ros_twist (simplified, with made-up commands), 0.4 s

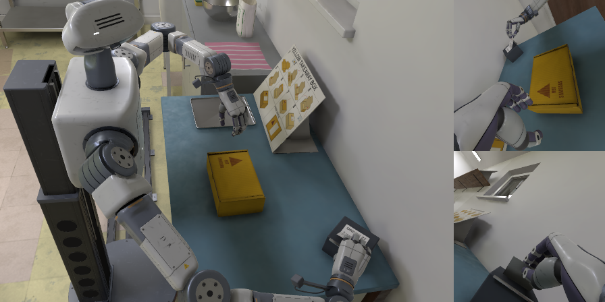R 688 -306 920, 52 71 -47, 28 38 88, 0, tips 16 41 123, 21 52 126, 4 50 125, -12 47 121, -28 49 109. L 424 174 956, -1 2 -100, -54 84 3, 50, tips 15 -14 124, 21 -79 125, 4 -79 126, -12 -79 121, -28 -81 109. Base. Camera 196 -827 1761, 17 73 -67, 99 -15 8

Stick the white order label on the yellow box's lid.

right_twist: {linear: {x: 0.028, y: 0.021, z: 0.091}, angular: {x: 0.00, y: 0.00, z: 0.00}}
right_gripper: {position: 0.000}
right_thumb: {thumb_x: 0.000, thumb_y: -0.003, thumb_z: 0.004}
right_index: {index_x: 0.002, index_y: -0.003, index_z: -0.002}
right_middle: {middle_x: 0.000, middle_y: 0.000, middle_z: 0.000}
right_ring: {ring_x: 0.000, ring_y: 0.000, ring_z: 0.000}
right_little: {little_x: 0.000, little_y: 0.000, little_z: 0.000}
left_twist: {linear: {x: 0.000, y: 0.000, z: 0.000}, angular: {x: 0.00, y: 0.00, z: 0.00}}
left_gripper: {position: 0.050}
left_thumb: {thumb_x: 0.000, thumb_y: 0.000, thumb_z: 0.000}
left_index: {index_x: 0.000, index_y: 0.000, index_z: 0.000}
left_middle: {middle_x: 0.000, middle_y: 0.000, middle_z: 0.000}
left_ring: {ring_x: 0.000, ring_y: 0.000, ring_z: 0.000}
left_little: {little_x: 0.000, little_y: 0.000, little_z: 0.000}
cmd_vel: {linear: {x: 0.000, y: 0.000}, angular: {z: 0.000}}
